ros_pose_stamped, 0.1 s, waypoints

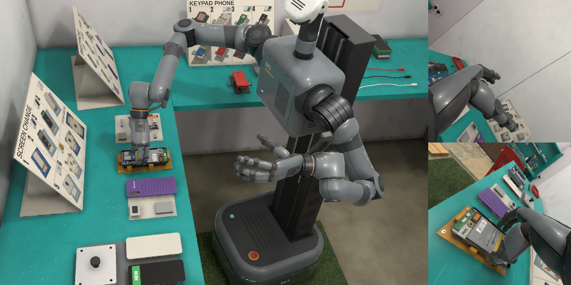R 586 -88 50, 13 -8 -99, 23 97 -5, 65, tips 17 4 124, 27 85 125, 6 86 124, -13 42 57. L 392 318 380, 60 -79 10, -80 -60 -1, 96, tips 17 13 122, 29 -106 123, 6 -107 125, -18 -107 121. Base. Camera 854 1019 1164, -33 -66 -68, -92 39 7
right_pose: {position: {x: 0.5856, y: -0.0883, z: 0.0497}, orientation: {x: 0.112, y: 0.991, z: -0.034, w: 0.067}}
right_gripper: {position: 0.0648}
right_thumb: {thumb_x: 0.0166, thumb_y: 0.0045, thumb_z: 0.1237}
right_index: {index_x: 0.0270, index_y: 0.0850, index_z: 0.1248}
right_middle: {middle_x: 0.0056, middle_y: 0.0865, middle_z: 0.1244}
right_ring: {ring_x: -0.0135, ring_y: 0.0419, ring_z: 0.0567}
left_pose: {position: {x: 0.3922, y: 0.3181, z: 0.3802}, orientation: {x: 0.601, y: -0.302, z: 0.664, w: 0.326}}
left_gripper: {position: 0.0960}
left_thumb: {thumb_x: 0.0168, thumb_y: 0.0126, thumb_z: 0.1220}
left_index: {index_x: 0.0291, index_y: -0.1059, index_z: 0.1235}
left_middle: {middle_x: 0.0056, middle_y: -0.1069, middle_z: 0.1246}
left_ring: {ring_x: -0.0180, ring_y: -0.1070, ring_z: 0.1210}
base: {forward: 0.0000, left: 0.0000, turn_left: 0.000}

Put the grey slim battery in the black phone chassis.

right_pose: {position: {x: 0.5858, y: -0.0888, z: 0.0496}, orientation: {x: 0.115, y: 0.991, z: -0.031, w: 0.064}}
right_gripper: {position: 0.0668}
right_thumb: {thumb_x: 0.0166, thumb_y: 0.0052, thumb_z: 0.1237}
right_index: {index_x: 0.0269, index_y: 0.0875, index_z: 0.1248}
right_middle: {middle_x: 0.0056, middle_y: 0.0872, middle_z: 0.1244}
right_ring: {ring_x: -0.0135, ring_y: 0.0413, ring_z: 0.0567}
left_pose: {position: {x: 0.3925, y: 0.3180, z: 0.3803}, orientation: {x: 0.601, y: -0.302, z: 0.664, w: 0.326}}
base: {forward: -0.0001, left: 0.0000, turn_left: 0.001}
